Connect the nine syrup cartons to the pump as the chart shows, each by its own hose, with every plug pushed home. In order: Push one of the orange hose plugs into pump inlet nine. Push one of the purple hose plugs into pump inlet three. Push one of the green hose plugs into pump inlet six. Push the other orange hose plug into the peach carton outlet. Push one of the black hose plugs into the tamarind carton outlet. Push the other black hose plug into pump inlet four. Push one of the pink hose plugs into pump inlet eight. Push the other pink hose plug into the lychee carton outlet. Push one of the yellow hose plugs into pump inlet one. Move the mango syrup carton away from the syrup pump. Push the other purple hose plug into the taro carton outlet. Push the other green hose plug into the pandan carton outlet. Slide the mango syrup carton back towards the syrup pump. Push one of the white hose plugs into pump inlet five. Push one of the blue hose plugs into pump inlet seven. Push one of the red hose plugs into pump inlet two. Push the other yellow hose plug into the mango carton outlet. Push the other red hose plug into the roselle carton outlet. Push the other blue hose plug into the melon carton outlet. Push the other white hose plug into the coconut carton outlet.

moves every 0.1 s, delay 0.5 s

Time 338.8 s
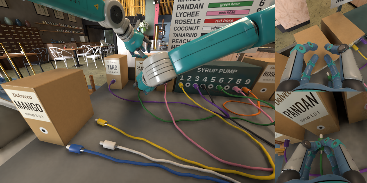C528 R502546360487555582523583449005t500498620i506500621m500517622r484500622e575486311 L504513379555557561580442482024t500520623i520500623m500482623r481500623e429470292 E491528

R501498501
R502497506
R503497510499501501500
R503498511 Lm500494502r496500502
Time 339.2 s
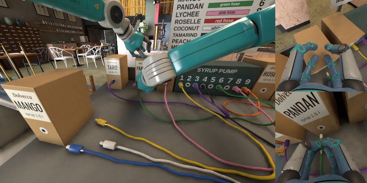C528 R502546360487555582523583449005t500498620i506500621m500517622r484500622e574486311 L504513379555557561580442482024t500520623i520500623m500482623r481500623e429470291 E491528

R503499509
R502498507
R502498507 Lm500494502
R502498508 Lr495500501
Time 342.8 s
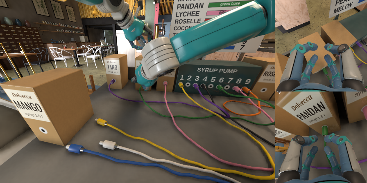C528 R501539356487556582522582448025t500481623i519500623m500519623r480500623e575481311 L505504379555557561580442482026t500520623i520500623m500480623r480500624e428465291 E491528

R500475499
R500477499
R500486499
R500494500
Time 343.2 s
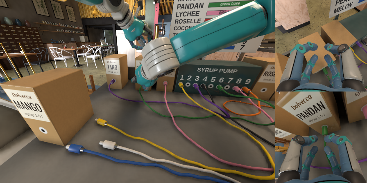C528 R501539356487556582522582447025t500481623i519500623m500519623r480500623e575480311 L505504379555557561580442482026t500520623i520500623m500480623r480500624e428465291 E491528

hold
hold
B500500499
B497500492
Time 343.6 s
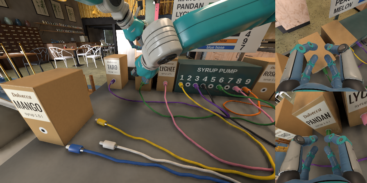C528 R501530356487556582522582448025t500481623i519500623m500519623r480500623e576475312 L505504379555557561580442482026t500520623i520500623m500480623r480500624e428465291 E491528

B491500477
R502497497 L502497497 B486500461
B482499448
R501499499 L501499499 B478498437
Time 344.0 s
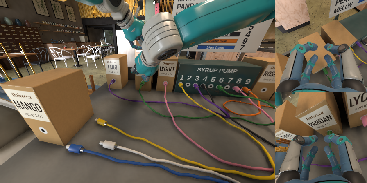C528 R501529356487556582522582448025t500481623i519500623m500519623r480500623e576475312 L505504379555557561580442482026t500520623i520500623m500480623r480500624e428465291 E491528

R500500500 L500500500 B475497427
R501499499 L501498499 B474495419
L501497499 B476494414
R501498500 L501498500 B478492415
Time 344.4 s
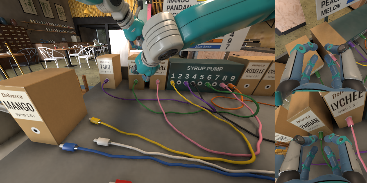C528 R501529356487556582522582448025t500481623i519500623m500519623r480500623e577475312 L505503379555557561580442482026t500520623i520500623m500480623r480500624e428465291 E491528

B481490424
B486488437
B492486456
R499499500 L499500501 B495484479
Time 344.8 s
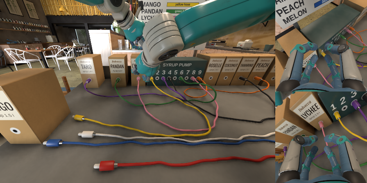C527 R501529356487556582522582448025t500481623i519500623m500519623r480500623e575475315 L505504379555557561580442482026t500520623i520500623m500480623r480500624e427465291 E491528

R498500501 L498500501 B494483505
R496498498 L496497498 B490483524
R498496496 B486484535
R500497498 L499497497 B483487537
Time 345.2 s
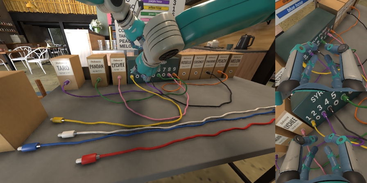C527 R502529356487556582522582448025t500481623i519500623m500519623r480500623e576475313 L505504379555557561580442482026t500520623i520500623m500480623r480500624e428465291 E491528

B481489543
B480491548
R499498499 L499498499 B480494549
R500498499 B481496549
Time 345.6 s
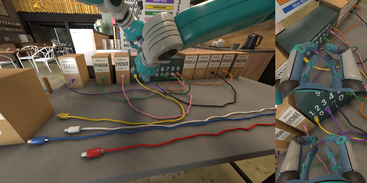C528 R501529356487556582522582448025t500481623i519500623m500519623r480500623e578475311 L504504379555557561580442482026t500520623i520500623m500480623r480500624e430465293 E491528

B483498549
B486500542
B491502532
B496504520
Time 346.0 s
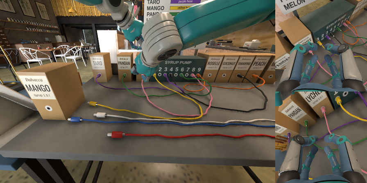C528 R501529356487556582522582448025t500481623i519500623m500519623r480500623e576476312 L504504379555557561580442482026t500520623i520500623m500480623r480500624e428465292 E491528

L501499500
R501498499 L502498499
L502497498
hold
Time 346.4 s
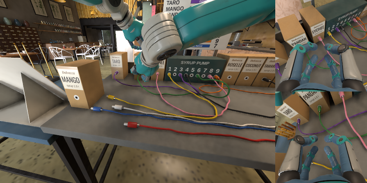C528 R501529356487556582522582448025t500481623i519500623m500519623r480500623e577475312 L504504379555557561580442482026t500520623i520500623m500480623r480500624e429465293 E491528

hold
hold
hold
hold
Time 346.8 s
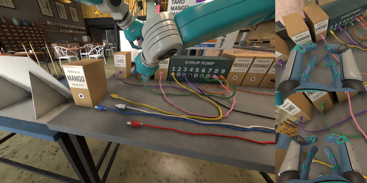C528 R501529356487556582522582447025t500481623i519500623m500519623r480500623e576475311 L505504379555557560580442482026t500520623i520500623m500480623r480500624e428465291 E491528

Lt500501500i501500500m500499500r499500500 B500500500
Lt500509503i512500503m500491503r488500503
Lt500527505i531500504m500474505r467500504
Lt500542502i562500493m500458502r438500493
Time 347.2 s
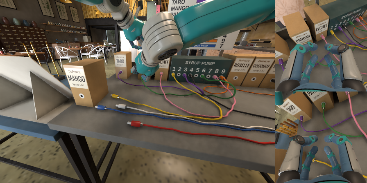C528 R501529356487556582522582448025t500481623i519500623m500519623r480500623e576475311 L505504379555557560580442482026t500520623i520500623m500480623r480500624e428465291 E491528

Lt500541497i562500484m500457497r439500484
Lt500527495i544500482r462500486
Lt500513496r484500490
Li509500493r492500493
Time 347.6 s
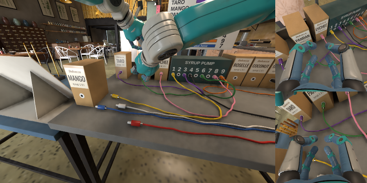C528 R501529356487556582522582448025t500481623i519500623m500519623r480500623e576475312 L505504379555557561580442482037t500525625i526500625m500475625r474500626e428465291 E491528

Lt500501499r493500494
L498496498500500501500t500495500m500504500r494500495
L491488493500500503500m500504500
L482480486501500506500t500495500m500504500
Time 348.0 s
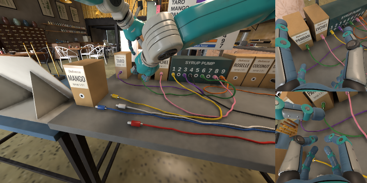C528 R501529356487556582522582448025t500481623i519500623m500519623r480500623e576475312 L505504379555557561580442482126t500572624i592500612m500430624r411500615e429465291 E491528

L471478479501501509500t500496499m500503499
L463480474501501511500m500504499
L458488471500500512500t500497500m500504500
L458494469500500511500t500496501m500507501
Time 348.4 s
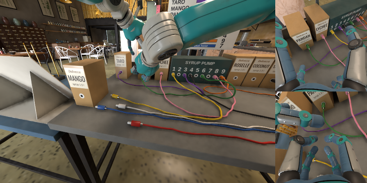C528 R501529356487556582522582447025t500481623i519500623m500519623r480500623e576475311 L503502378554559561581444482123t500569624i596500609m500432624r405500609e426462291 E491528

L457497469500501511500t500486502i496500503m500522502r503500503
L457498470500501511500t500497501i501500500m500506501r500500501
L457498470500501511500t500504499m500494499r499500500e467482477
L457499470501501511500m500488498e469483476
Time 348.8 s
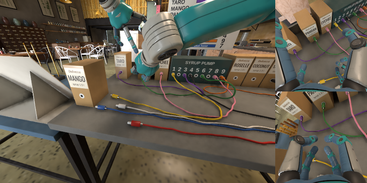C528 R501529356487556582522582448025t500481623i519500623m500519623r480500623e576475312 L488495368545565561588457481114t500564623i596500609m500436623r404500609e411449286 E491528

L457501470501500511500e470487475
L458505470500500511500e472491476
L461514472500501512500e476496479
L465521475500501512500
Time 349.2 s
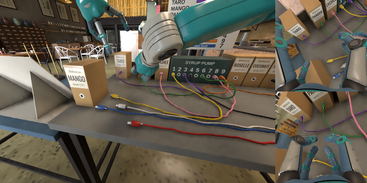C528 R501529356487556582522582448025t500481623i519500623m500519623r480500623e576475312 L471494356536570561593470480096t500557625i595500610m500448625r404500609e398442280 E491528

L473524481500500510500
L482521487501500507500
L491512493500500504500
hold
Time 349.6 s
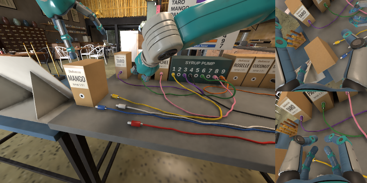C528 R501529356487556582522582448025t500481623i519500623m500519623r480500623e576475312 L451497344524574562597487479111t500563623i596500608m500438623r404500609e385436269 E491528

L501498499500500500500
hold
hold
L503509508
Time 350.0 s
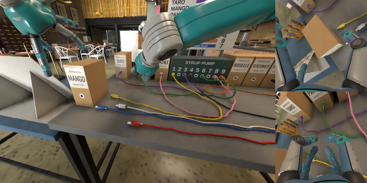C528 R501529356487556582522582447025t500481623i519500623m500519623r480500623e576475312 L441507337515576563598500478112t500563623i596500608m500438623r404500609e378438264 E491528

L506520518
L507526524500501500500
L507526524e515518520
L506522519e514513516
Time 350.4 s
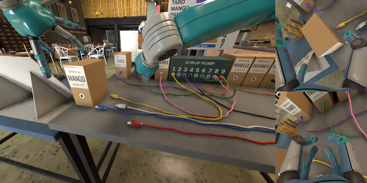C528 R501529356487556582522582448025t500481623i519500623m500519623r480500623e576475312 L441507337514577563598500478112t500563623i596500608m500438623r404500609e378439264 E491528

L505517515e510513512
L504515513e509515511
L503514512e508512509
L502508507
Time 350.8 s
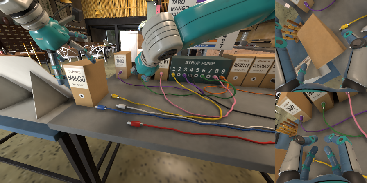C528 R501529356487556582522582447025t500481623i519500623m500519623r480500623e576475311 L443517345515577562597500477112t500563623i596500608m500438623r404500609e381444270 E491528

hold
hold
hold
Lt500494500m500505500
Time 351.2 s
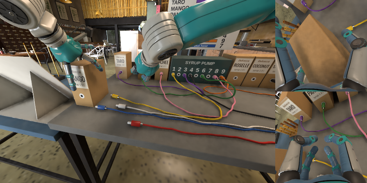C528 R501529356487556582522582448025t500481623i519500623m500519623r480500623e576475312 L445525352515577562597500477112t500563623i596500608m500438623r404500609e387450276 E491528

Lt500493500
Lm500505500
Lt500498500m500505500
Lm500505500
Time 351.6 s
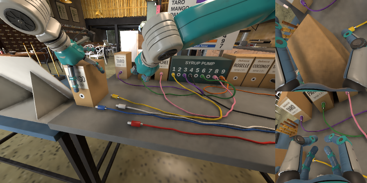C528 R501529356487556582522582448025t500481623i519500623m500519623r480500623e576475312 L445527353515577563597500477112t500563623i596500608m500438623r404500609e388452278 E491528

Lt500499500m500505500
Lt500497500m500505500
Lt500496500m500506500
Lt500496500m500506500
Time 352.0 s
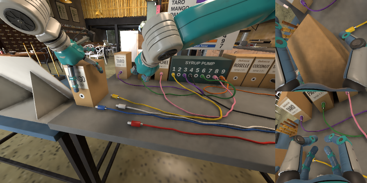C528 R501529356487556582522582448025t500481623i519500623m500519623r480500623e576475312 L445527353515577563597500477099t500556623i596500608m500443623r404500609e388452278 E491528

Lt500497500m500501500
Lt500497500
Lt500497500
Lt500497500
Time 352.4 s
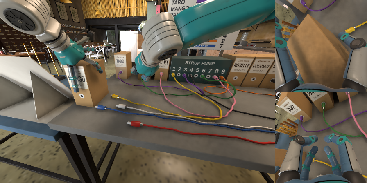C528 R501529356487556582522582448025t500481623i519500623m500519623r480500623e576475312 L445527353515577563597500477091t500554623i596500608m500449623r404500609e388452278 E491528

Lt500497500
hold
Lt500498500
Lt500498500
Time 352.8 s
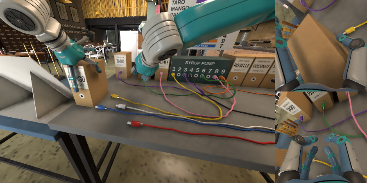C528 R501529356487556582522582448025t500481623i519500623m500519623r480500623e576475312 L445527353515577563597500477087t500550623i596500608m500449623r404500609e388452278 E491528

Lt500498500
Lt500496500
Lt500496500
Lt500501500
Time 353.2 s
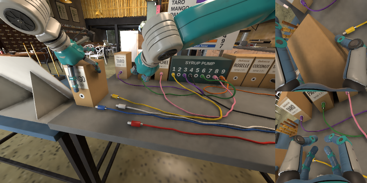C528 R501529356487556582522582448025t500481623i519500623m500519623r480500623e576475312 L445527353515577563597500477084t500547623i596500608m500449623r404500609e388452278 E491528

Lt500488498i498500502m500522498r502500502
Lt500474493i495500504m500541490r505500504
Lt500464487i495500504m500552480
L501498500i495500504r505500504
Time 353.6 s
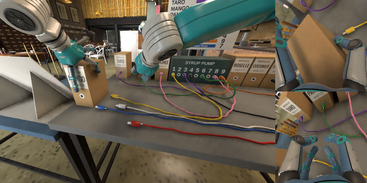C528 R501529356487556582522582448025t500481623i519500623m500519623r480500623e576475312 L445527353515577563597500477082t500544623i596500608m500449623r404500609e388452278 E491528

L501494504t500463485i495500504m500551478r505500504
L502491509t500464486i495500504r505500504
L505491519501501500500i494500504r506500504
L507491527i494500504m500552478r506500504
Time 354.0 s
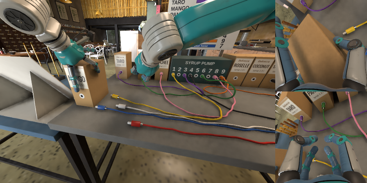C528 R501529356487556582522582448025t500481623i519500623m500519623r480500623e576475311 L445527353515577563597500477077t500543623i593500611m500452623r407500611e388452278 E491528

L508492531i494500503
L507492531i495500503
L507491529502501500500i495500502r506500504
L507491529i495500502
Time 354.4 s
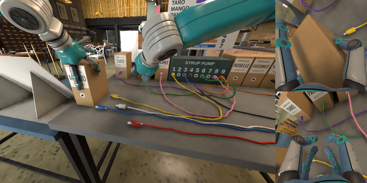C528 R501529356487556582522582448025t500481623i519500623m500519623r480500623e576475312 L446526357515577562597500477077t500542623i587500616m500452623r411500615e390452279 E491528

L508491529
L510492527i497500501r505500503
L516492520501501500500
L523492512501502500500
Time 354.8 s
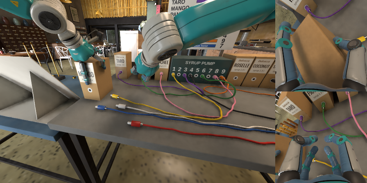C528 R501529356487556582522582447025t500481623i519500623m500519623r480500623e576475311 L449526369515578561597500476077t500542623i580500620m500452623r413500616e399456284 E491528

L523492505502502499500
L518494500r506500504
L510494498
L505494498
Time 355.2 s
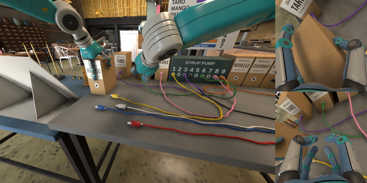C528 R501529356487556582522582447025t500481623i519500623m500519623r480500623e577475311 L452526379515577561597500476077t500542623i576500621m500452623r413500616e406460287 E491528

Lr505500503
hold
L502494498
L502497499t500472491m500542487r504500502
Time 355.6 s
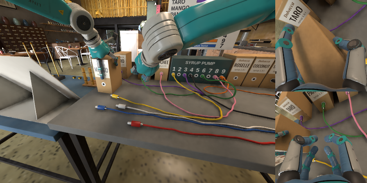C528 R501529356487556582522582447025t500481623i519500623m500519623r480500623e577475311 L459526382517577562597500474077t500542623i575500621m500451623r413500616e413463289 E491528

Lt500490499m500515499r501500501
Lt500501500m500499500r501500501
Lt500502500m500498500r501500501
Lt500503500m500498500r500500499
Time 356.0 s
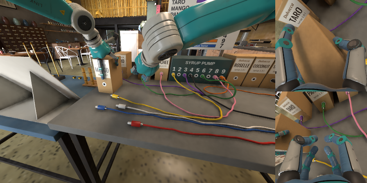C528 R501529356487556582522582447025t500481623i519500623m500519623r480500623e577475311 L460526382517577561597500474077t500542623i575500621m500451623r413500616e414464289 E491528

L501499498t500504500m500498500
Lt500515500i509500495m500490500r498500499
Lt500517500i512500494m500484499r497500498
Li515500491m500490500r494500495
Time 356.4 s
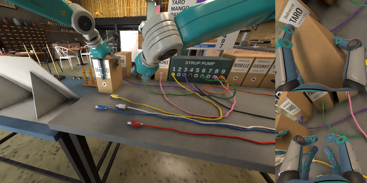C528 R501529356487556582522582448025t500481623i519500623m500519623r480500623e576475311 L460526382517576562597500474082t500543623i575500621m500448623r411500614e414464290 E491528

Lt500506500m500498500r494500495
Li508500494m500503500
hold
L499499498i504500497
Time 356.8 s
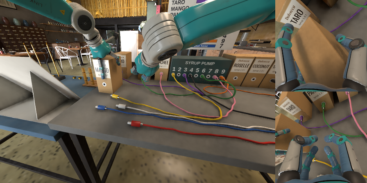C528 R501529356487556582522582448025t500481623i519500623m500519623r480500623e576475312 L460525382517576562596500474098t500553623i579500619m500442623r410500614e414463290 E491528

L499495495i503500498
L498490492
L496484488
L496478483e486476493
